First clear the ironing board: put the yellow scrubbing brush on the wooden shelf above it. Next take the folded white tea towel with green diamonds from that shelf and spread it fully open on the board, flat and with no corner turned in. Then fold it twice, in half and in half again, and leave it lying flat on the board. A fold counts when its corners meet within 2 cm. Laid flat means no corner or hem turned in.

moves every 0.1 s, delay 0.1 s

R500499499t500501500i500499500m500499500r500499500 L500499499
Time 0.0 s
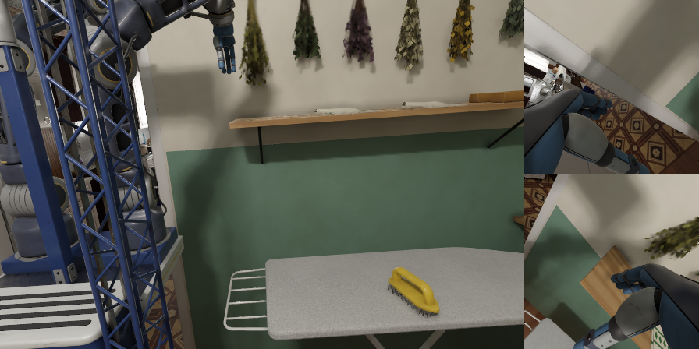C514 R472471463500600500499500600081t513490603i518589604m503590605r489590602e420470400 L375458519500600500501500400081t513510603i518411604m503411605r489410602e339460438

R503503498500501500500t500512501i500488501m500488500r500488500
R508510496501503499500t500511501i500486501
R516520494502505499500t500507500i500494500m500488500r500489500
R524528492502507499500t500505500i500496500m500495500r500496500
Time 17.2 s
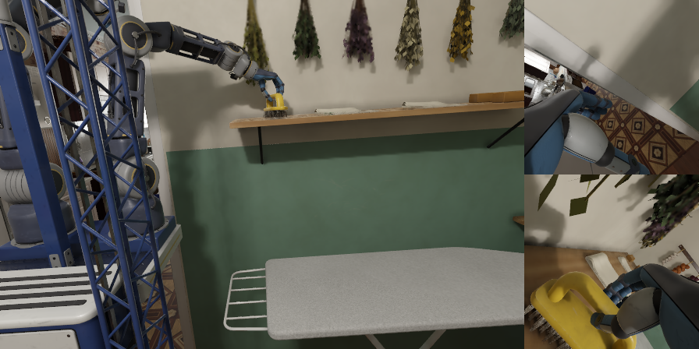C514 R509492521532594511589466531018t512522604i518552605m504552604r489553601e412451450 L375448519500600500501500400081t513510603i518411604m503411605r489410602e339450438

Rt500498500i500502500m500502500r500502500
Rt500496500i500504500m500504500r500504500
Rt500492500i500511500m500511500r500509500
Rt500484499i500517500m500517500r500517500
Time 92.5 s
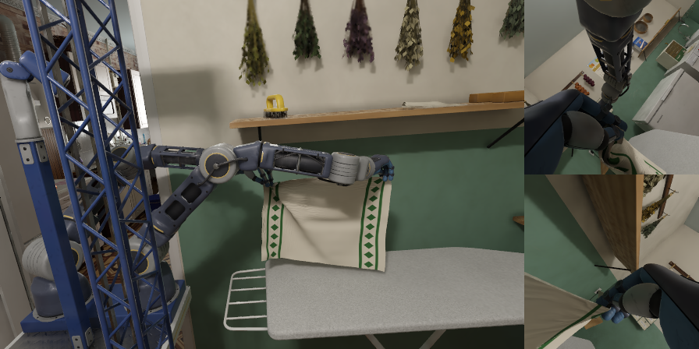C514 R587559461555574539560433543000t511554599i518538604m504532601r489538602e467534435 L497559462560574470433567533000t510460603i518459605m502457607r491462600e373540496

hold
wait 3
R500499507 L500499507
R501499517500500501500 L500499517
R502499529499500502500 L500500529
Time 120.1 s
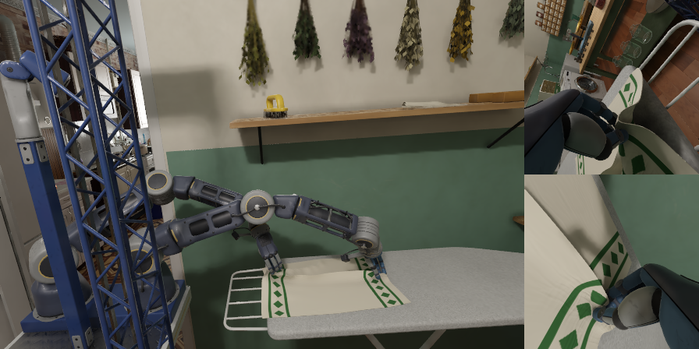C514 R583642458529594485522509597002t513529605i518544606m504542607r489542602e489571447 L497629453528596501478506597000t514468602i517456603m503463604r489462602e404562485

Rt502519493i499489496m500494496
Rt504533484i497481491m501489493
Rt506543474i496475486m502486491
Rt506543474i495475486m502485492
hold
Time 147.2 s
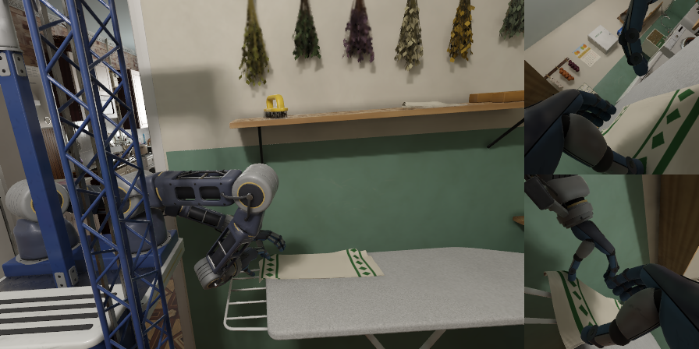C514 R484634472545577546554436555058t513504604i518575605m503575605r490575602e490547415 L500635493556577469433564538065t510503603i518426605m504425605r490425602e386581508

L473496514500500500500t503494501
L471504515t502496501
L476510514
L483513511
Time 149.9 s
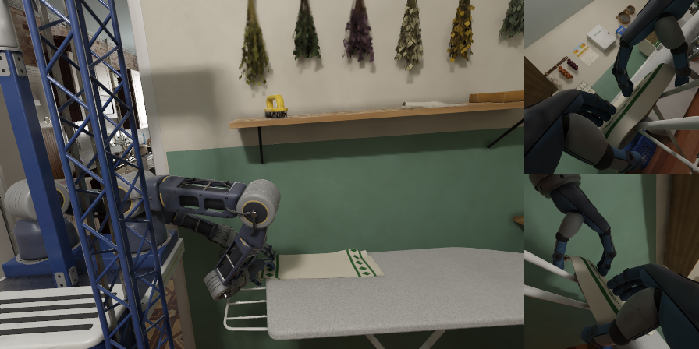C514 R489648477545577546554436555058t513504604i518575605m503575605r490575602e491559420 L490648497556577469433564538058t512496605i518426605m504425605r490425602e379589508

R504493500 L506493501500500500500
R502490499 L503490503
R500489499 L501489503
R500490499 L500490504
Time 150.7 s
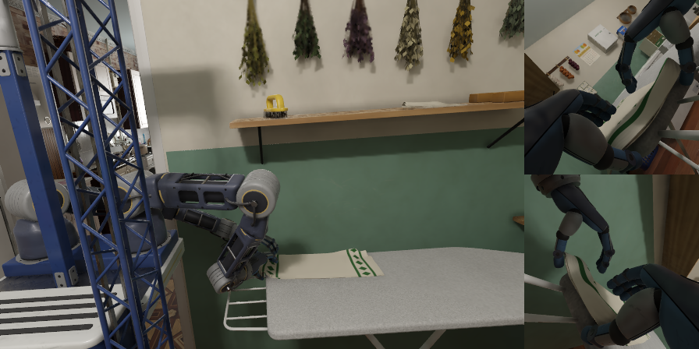C514 R491642477545577546554436555058t513504604i518575605m503575605r490575602e491553420 L493642499556577469433564537058t512496605i518426605m504425605r490425602e382585509

R498496498501500499500 L498497500499500499500
R496493498502500498500 L496495501499500497500
R495493497503500497500 L495493501498500497500
R495493497503500497500 L495493500498500497500
R496493497503500497500 L496493499498500496500
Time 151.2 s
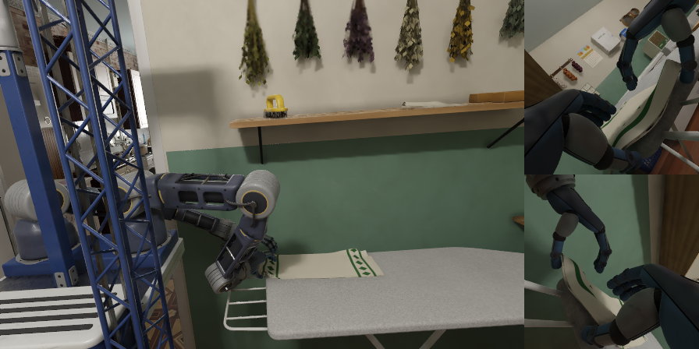C514 R490640477547574548552433553058t513504604i518575605m503575605r490575602e491553419 L492640500558574467435567536058t512496605i518426605m504425605r490425602e380586509

R496493497503499497500 L496493500498500496500
R495493497503499497500 L495493501498500497500
R495493498503500497500 L495493500499500497500
R495493498503500498500 L496494500499500497500
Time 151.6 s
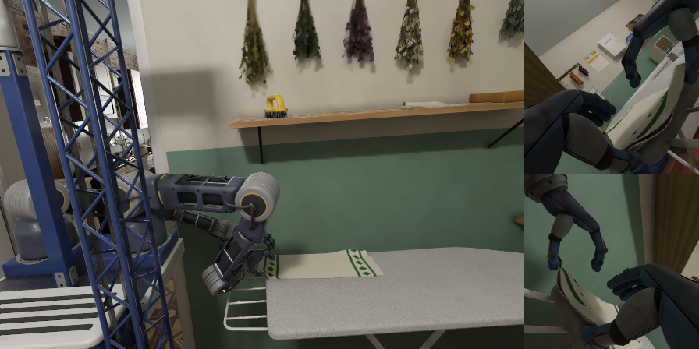C514 R488637476550570552548428550058t513504604i518575605m503575605r490575602e491555417 L490637500562570465439572534058t512496605i518426605m504425605r490425602e376587511

R496493497502500498500 L496494500498500497500
R497496498501500498500
L499498499
hold
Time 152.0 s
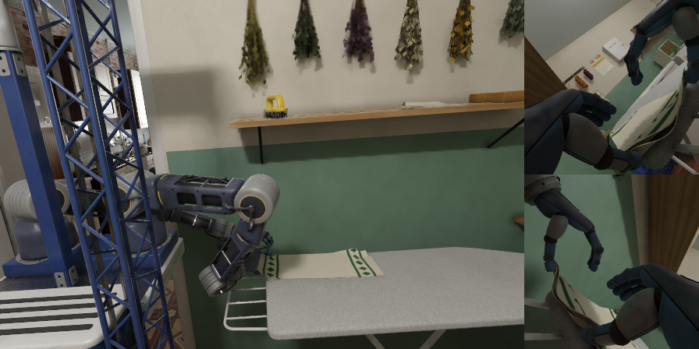C514 R487635476552567553547426548058t513504604i518575605m503575605r490575602e491555416 L489636500565567464441574533058t512496605i518426605m504425605r490425602e375588511

hold
R502500500 L501499498
R504501502 L503500498
R504501503 L504501498
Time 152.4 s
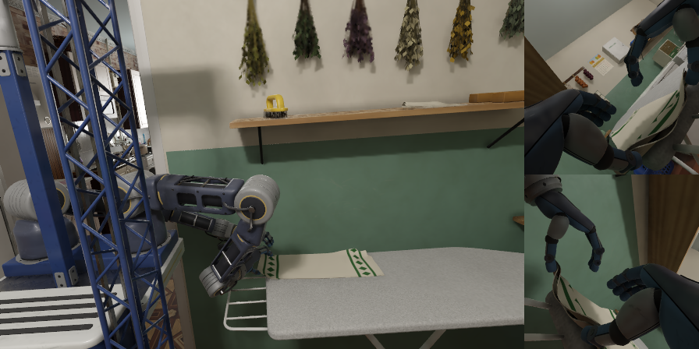C514 R488636477552567553546426548058t513504604i518575605m503575605r490575602e491555417 L490636500565567464441574533058t512496605i518426605m504425605r490425602e376588511

R503501503 L505501498
R504501503 L505501498
R504501503e500500499 L504501499
hold
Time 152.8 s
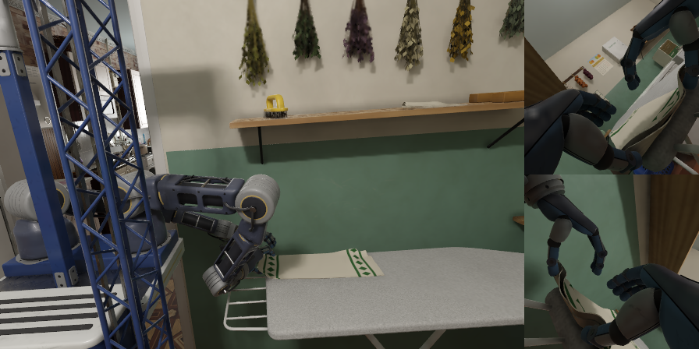C514 R490637478552567553546426548058t513504604i518575605m503575605r490575602e491555418 L492637500565567463441574533058t512496605i518426605m504425605r490425602e378589509

L500499499
hold
hold
L498501500
L498504501
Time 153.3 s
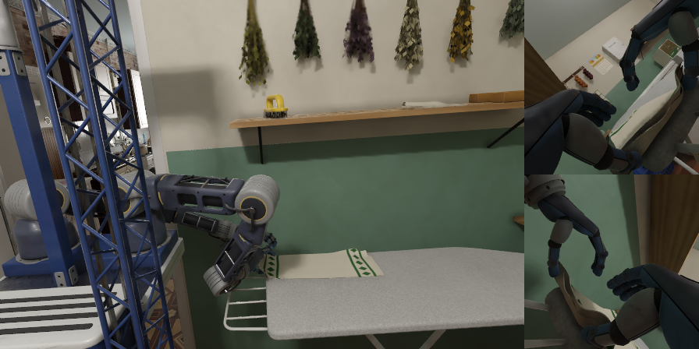C514 R490637478552567553546426548058t513504604i518575605m503575605r490575602e491556417 L493637500565567464441574533058t512496605i518426605m504425605r490425602e379589508

L498505502
L498505502
L497505502
L498504502
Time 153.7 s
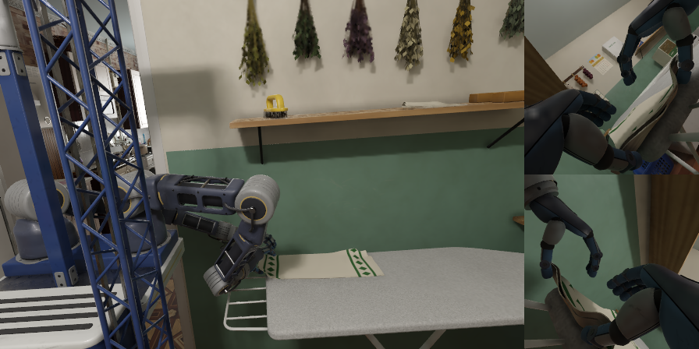C514 R490637478552567553546426548058t513504604i518575605m503575605r490575602e491556417 L492640501565567463441574533058t512496605i518426605m504425605r490425602e380590507

L499502501
hold
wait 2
R499500499t500506500i500496500m500495500r500495500 L498499500t500496500i500506500m500505500r500506500
R498501498 L498500500
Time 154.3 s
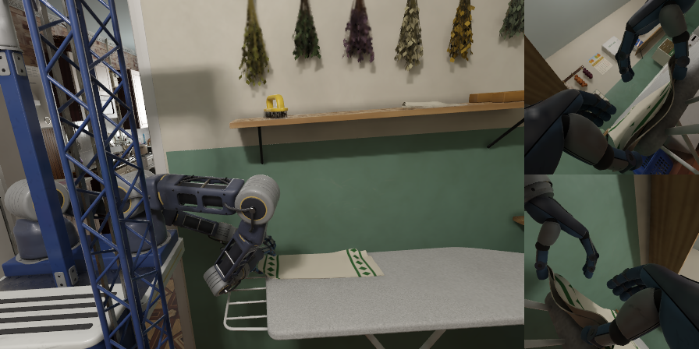C514 R490637478552567553546426548056t513505604i518574605m503574605r490574602e491556417 L492641502565567464441574533056t512495605i518427605m504426605r490427602e380591507

R498500497i500496500m500495500r500495500 L497501500t500496500i500506500m500505500r500505500
R498500497t500505500i500495500m500495500r500495500 L497501500t500496500i500505500m500505500r500505500
R498500498t500505500i500495500m500495500r500495500 L498501500t500496500i500505500m500505500r500505500
R498500498i500495500m500495500r500495500 L498501500t500496500i500505500m500505500r500505500
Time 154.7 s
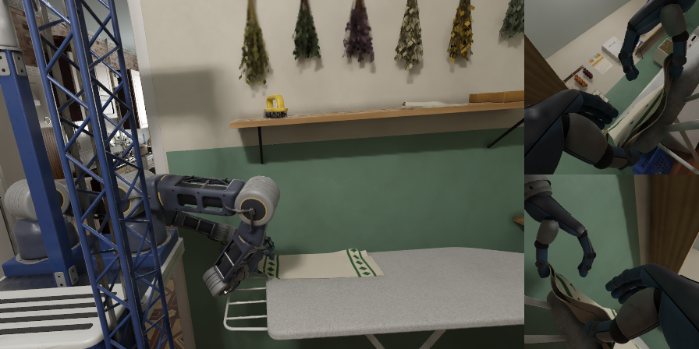C514 R489637478552567553546426548045t513511604i518569605m503568605r490568602e491556417 L491641502565567464441574533045t513491605i518434605m504432605r490433602e380591507

R498500497t500504500i500495500m500495500r500495500 L498501500t500496500i500505500m500505500r500505500
R498500497t500504500i500495500m500495500r500495500 L497501500t500496500i500505500m500505500r500505500
R498500497t500504500i500495500m500495500r500495500 L497502499t500496500i500505500m500505500r500505500
R498500498t500504500i500494500m500495500r500495500 L497502500t500495500i500505500m500505500r500505500
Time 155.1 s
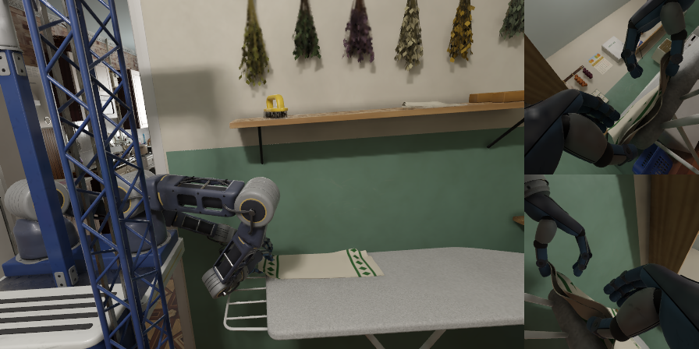C514 R489638477552567553546426548034t513516604i518563605m503562605r490562602e491557416 L490642503565567464441574533034t513486605i518440605m504439605r490439602e379592506

R498500498t500504500i500494500m500495500r500495500 L498501500t500495500i500505500m500505500r500504500
R498501497t500504500i500494500m500495500r500495500 L498501500t500495500i500505500m500505500r500504500
R497501497t500504500i500494500m500495500r500495500 L498501500t500495500i500505500m500505500r500504500
Rt500504500i500494500m500495500r500495500 L498501500t500494500i500505500m500505500r500504500
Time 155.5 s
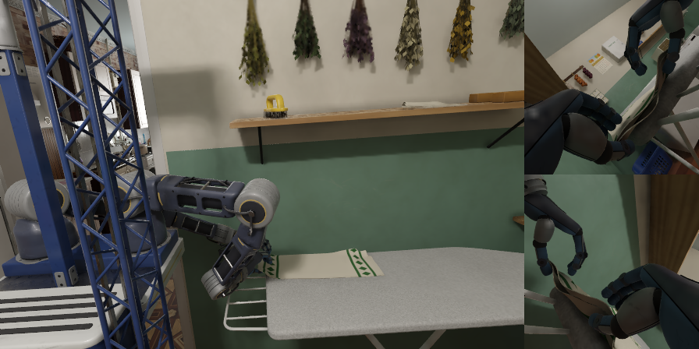C514 R488638476552567553546426548023t513520604i518555606m503556605r490556602e490558416 L489643503565567464441574533023t513481605i518446605m504445605r490444602e379592506

R498500498t500504500i500494500m500495500r500495500 L497501500t500494500i500505500m500505500r500504500e501497502
R498500497t499504500i500494500m500495500r500495500 L497501500t500494500i500505500m500505500r500504500e501496502
R498500497t499504500i500494500m500494500r500495500 L498500500t500494500i500505500m500505500r500504500
R498500498t500505500i500494500m500494500r500495500 L498500500t500494500i500505500m500506500r500504500
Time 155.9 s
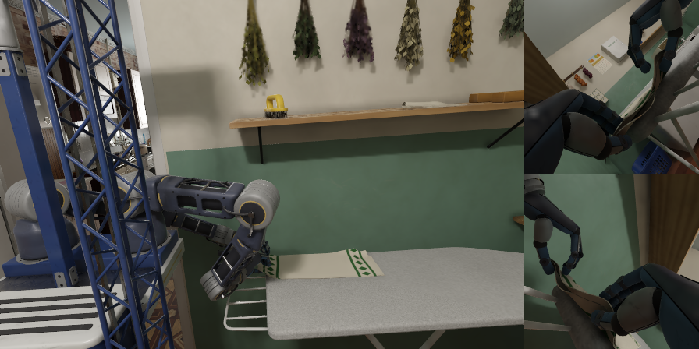C514 R488639476552567553546426548012t513525605i518548606m503550606r490549602e490558416 L489644503565567463441574533010t513474605i518452605m504451606r490449602e379592507

Rt500505500i500493499m500494500r500495500 Lt500494500i500506500m500506500r500505500
Rt500505500i500493498m500494499r500495500 Lt500494499i500506499m500506499r500505500
Rt500505500i500494498m500494499r500494500 Lt500493499i500507498m500506499r500505500
Rt500506500m500494500r500494500 Lt500492499m500506499r500505500
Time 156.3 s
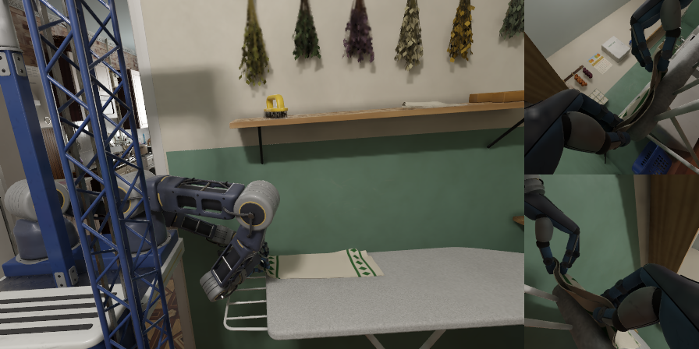C514 R487639476552567553546426548001t512529605i518542605m503543606r490542603e490559415 L488645504565567464441574533000t513470605i518456606m504458606r490456602e379592507

Rt500504499i500499500m500499499 Lt500495498i499503499m500501499r500506500
Rt501511497i499495498m501496498 Lt500488496i499507497m500503498
Rt501517494i498491496m501494496 Lt501483494i498511496m500505497
Rt502519493i498489496m501493497 Lt501481493i499512495
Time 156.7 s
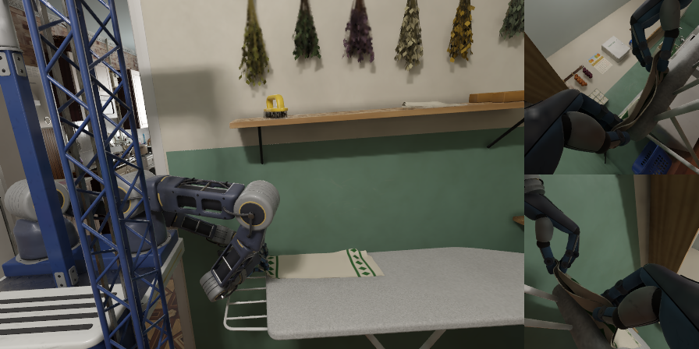C514 R488639476552567553546426548000t512529605i518542605m503543606r490538603e490559415 L488645504565567464441574533000t513469605i518457606m503458605r490461602e379592507

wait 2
Lm501504498
hold
R499498498 L500498498i495510496
R501493494499499501500 L500492495
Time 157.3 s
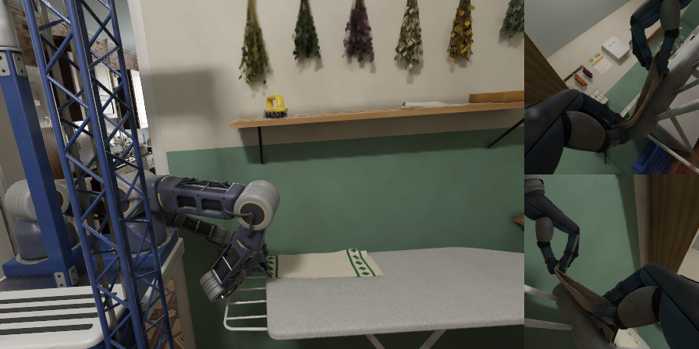C514 R488639476552567553546426548000t512529605i516541605m504542606r490538603e490559415 L488645504565567464441574533000t514468605i522458606m503460605r490462602e379592507

R504487490498497502500 L501483491501500501500
R506481486498496503500 L503475486502499502500i498512495
R508477484497495503500 L503471483502499503500i498512495
R508475483496495503500 L503468482502499503500
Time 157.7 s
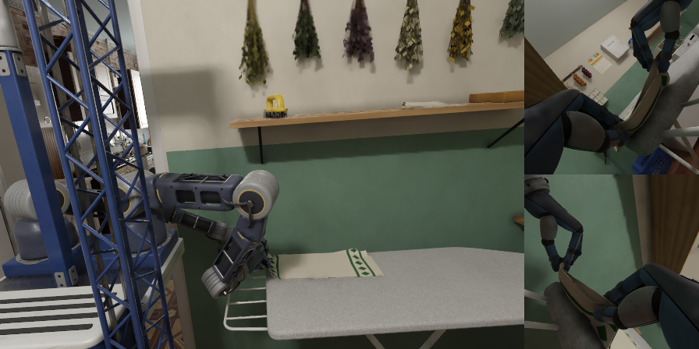C514 R489634472548570553547428552000t512529605i516541605m504542606r490538603e490549414 L489639500564569465440573533000t513468605i519457606m503460605r490462602e376587511

R508475483496495503500 L504468482502499503500
R508474484497495503500 L504468482502499503500
R509472484497494503500 L503466482502500503500
R509467483498493502500 L503463482501499501500
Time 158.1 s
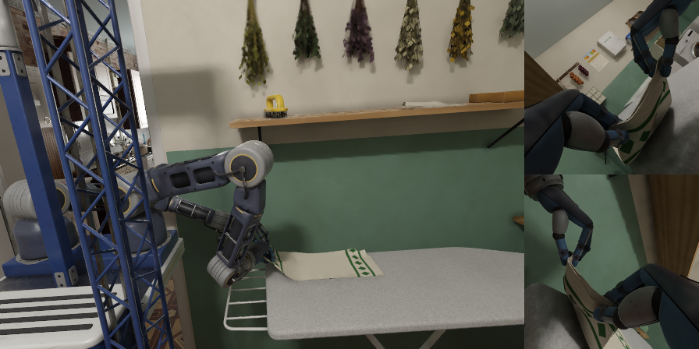C514 R493624465541575553546434559000t512529605i516541605m504542607r490538603e487530414 L491625493561573468436569534000t513468605i517456606m503460605r490462602e373577516

R509462482499492501500 L503460482499499499500
R509458481500492500500 L503457482499499498500
R509456482500492500500e478456513 L503455482499499498500
R509455482500491500500e478460516 L503454482499498498500
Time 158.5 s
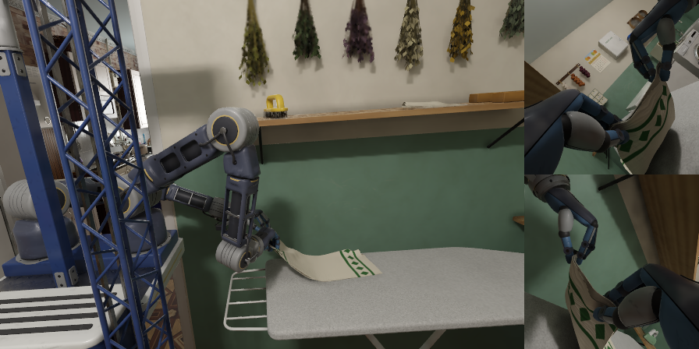C514 R497608458533577555540436566000t512529605i516541605m504542607r490538603e478509415 L493608486561573469435569533000t513468605i517456606m503460605r490462602e372567519

R509454483501491500500 L503454482499498498500
R509454483501491500500 L503454483499499498500
R508455485500492500500 L502455484499499497500
R507455487500493499500 L502455486
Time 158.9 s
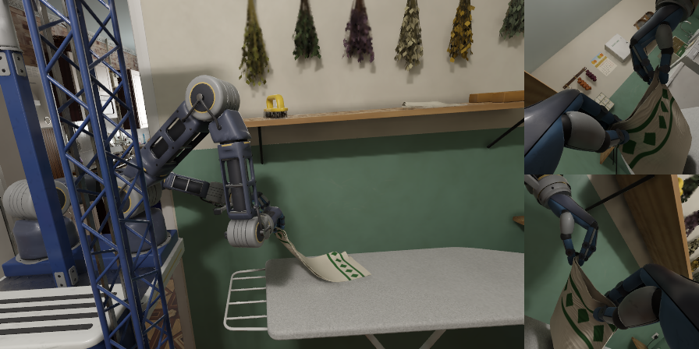C514 R501588451525576559531436570000t512529605i516541605m504542607r490538603e468492419 L495589478564571469436571531000t513468605i517456606m503460605r490462602e372558520

R506456489500493499500 L501456489499499498500
R505457491500494500500 L500456490
R504456492501494500500 L500456492499499499500
R503456493501494500500 L500456492500499498500
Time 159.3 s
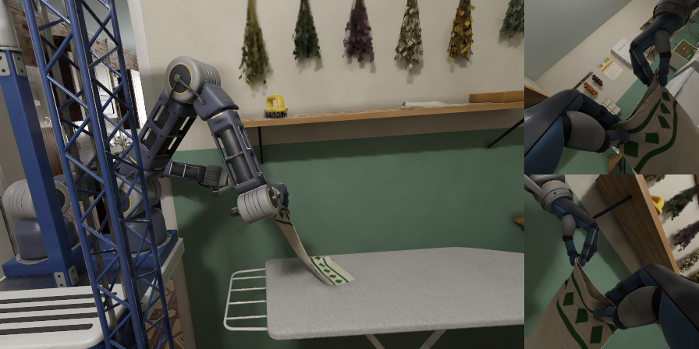C514 R504569447519577561523436573000t512529605i516541605m504542606r490538603e457482422 L496569473566568469438573529000t513468605i517456606m503460605r490462602e373547520

R503456493500495500500 L500456493500499498500
R503457493500495500500 L500457493499499499500
R503460493500495500500 L500459493499499499500
R502469495500496500500 L500468494
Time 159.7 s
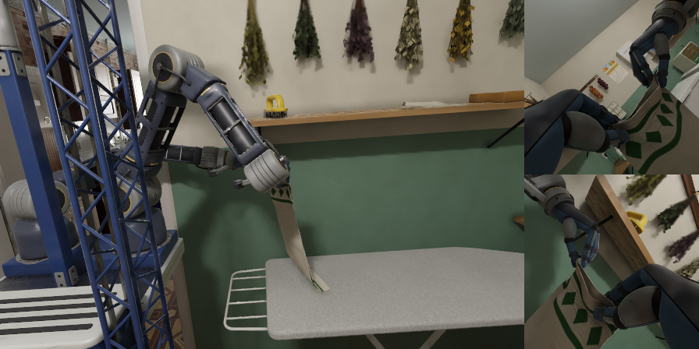C514 R506550445514577563517436575000t512529605i516541605m504542606r490538603e448475425 L496550471568567470439574527000t513468605i517456606m503460605r490462602e373533518

R501478496501497500500 L500478496500499499500
R500489497 L499489498
hold
R499499499500500499500
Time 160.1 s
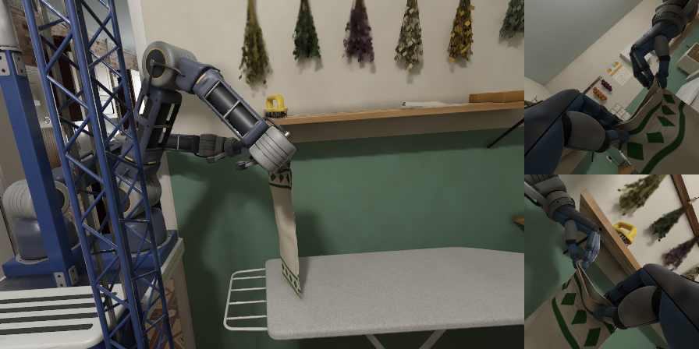C514 R507540443510577564514436575000t512529605i516542605m504542606r490538603e445474425 L497541469569566471439575526000t513468605i517456606m503460605r490462602e372526516

hold
hold
hold
hold
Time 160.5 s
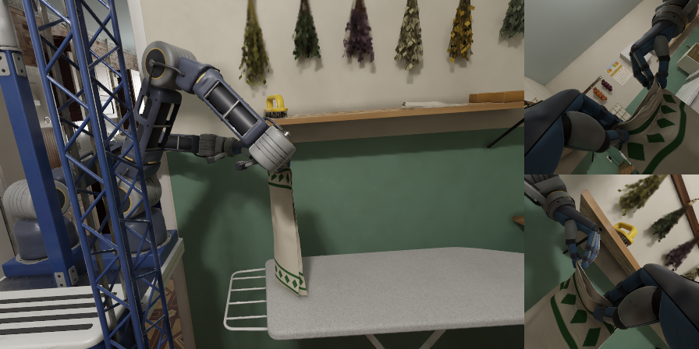C514 R507540443511577563513436575000t512529605i516542605m504542606r490538603e445474425 L497541469569566471439575526000t513468605i517456606m503460605r490462602e372526516

R499500498
hold
hold
hold
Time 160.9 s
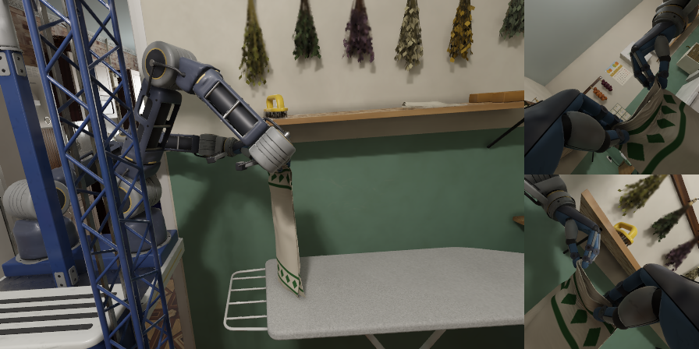C514 R507541443511576563513436575000t512529605i516542605m504542606r490538603e445474425 L497541469569566471439575526000t513468605i517456606m503460605r490462602e372526516

hold
hold
hold
hold
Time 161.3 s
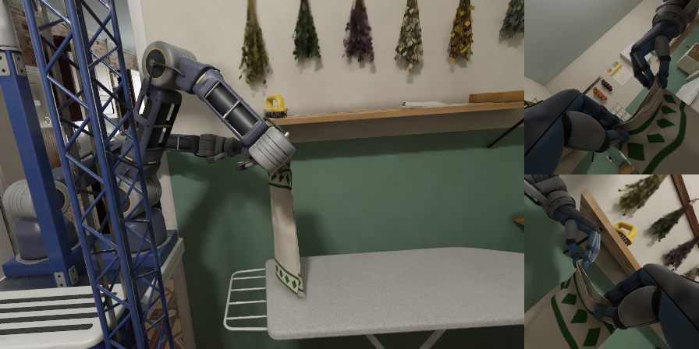C514 R507541443511576563513436575000t512529605i516542605m504542606r490538603e445474425 L497541469569566471439575526000t513468605i517456606m503460605r490462602e372526516

hold
hold
hold
hold
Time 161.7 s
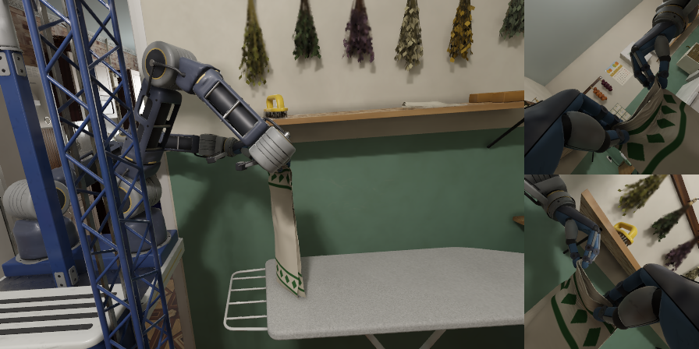C514 R507541443511576563513436575000t512529605i516542605m504542606r490538603e445474425 L497541469569566471439575526000t513468605i517456606m503460605r490462602e372526516

hold
R498499498 L498498499
R491498496 L491497496
R484497493 L484497493
R479497491 L479498491
R481499491 L480499492
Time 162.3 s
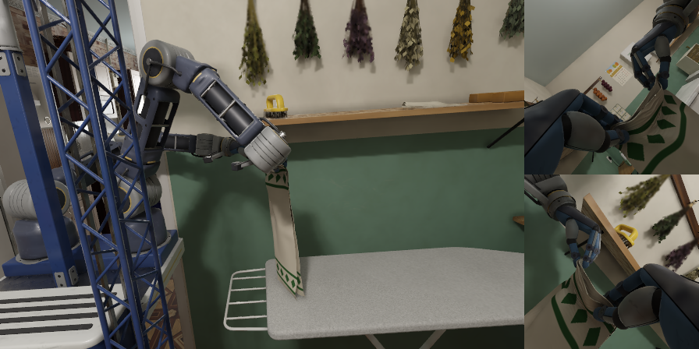C514 R502540442511576563513436575000t512529605i516542605m504542606r490538603e442472425 L492540467569566471439575526000t513468605i517456606m503460605r490462602e368526518

R500505498 L499505499500499500500
R521511507500501500500 L521512507500498501500
R531516511500502500500 L531516509500497501500
R531519510500502500500 L531518510501496501500
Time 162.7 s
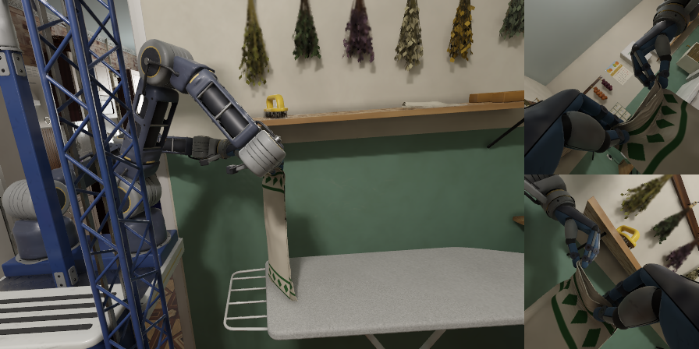C514 R505543443512576563514436575000t512529605i516542605m504542606r490538603e447475425 L495544469569567472438575525000t513468605i517456606m503460605r490462602e373530517

R531522510500503500500e524516497 L530522510501495502500
R531525511500505500500 L531524510501493502500e524522491
R530528510500505500500 L530527509501492502500e524528491
R528530510500505500500 L529530509501493502500e524527489
